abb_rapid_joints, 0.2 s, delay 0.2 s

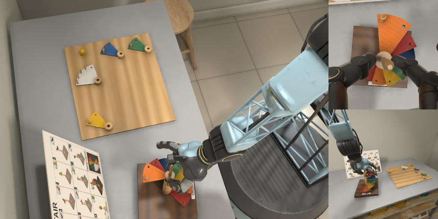R joints -18 53 -13 120 24 -16 101, 695 2 190, 41 -21 -89, -39 -92 3, 22, tips 0 -23 175, 30 95 176, 0 22 177, -30 95 176. Torso joints 775. Camera 987 344 1433, -27 -39 -88, -88 47 6
MoveAbsJ [-18.0,53.2,-13.0,120.3,23.7,-16.1,100.6], vmax, fine, tool0;
g_MoveTo 22.4;
Set_thumb [0.0,-23.5,175.1];
Set_index [30.3,95.1,176.1];
Set_middle [0.0,22.3,177.3];
Set_ring [-30.3,95.3,175.9];
Set_torso [775.0];

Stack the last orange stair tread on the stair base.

MoveAbsJ [-17.0,53.6,-12.1,120.4,22.4,-17.0,100.2], vmax, fine, tool0;
g_MoveTo 7.7;
Set_thumb [0.0,-11.6,170.9];
Set_index [30.3,95.0,176.1];
Set_middle [0.0,2.6,170.3];
Set_ring [-30.3,95.0,176.1];
